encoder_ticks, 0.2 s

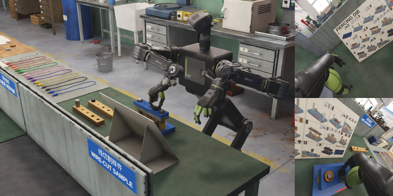R joints 107 -2 -97 94 78 -106 130, 439 54 144, 1 0 -100, 79 -62 1, 10, tips 10 29 124, 16 62 125, 6 45 62, -10 43 56, -22 42 51. L joints 96 84 -73 114 81 -79 31, 439 396 209, 0 0 -100, -100 -1 0, 68, tips 15 -5 124, 24 -88 126, 6 -89 125, -10 -40 66, -21 -39 59. Torso joints 370. Base. Camera 1504 1344 939, -56 -72 -41, -78 63 -3
3265,2025,942,3116,2937,844,3527,10,10,29,124,16,62,125,6,45,62,-10,43,56,-22,42,51,3145,3005,1214,3342,2972,1148,2395,68,15,-5,124,24,-88,126,6,-89,125,-10,-40,66,-21,-39,59,370,0,0,2048

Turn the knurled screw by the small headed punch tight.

3264,2025,942,3114,2939,842,3529,0,10,28,124,16,63,125,6,45,63,-10,43,56,-21,41,51,3145,3004,1215,3342,2972,1148,2396,68,15,-5,124,24,-89,125,6,-89,125,-10,-40,66,-21,-39,59,370,0,0,2048
